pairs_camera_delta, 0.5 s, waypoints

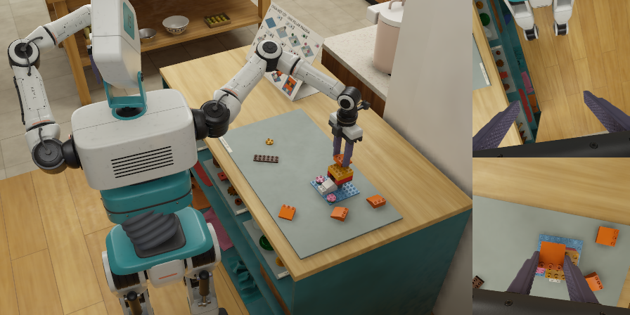R 371 3 1850, 3 74 67, 45 59 -67, 46. L -412 -287 1834, 3 75 67, -95 23 -22, 128. Base. Camera 2165, -3 -75 -67

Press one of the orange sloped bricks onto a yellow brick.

R: position x=+0 y=-2 z=-2 rotation rx=+0.0 ry=-0.1 rz=+0.2 grip=-10 | L: position x=+1 y=-1 z=+0 rotation rx=+0.0 ry=-0.1 rz=+0.1 | base forward=+0 left=+0 turn_left=+0.0
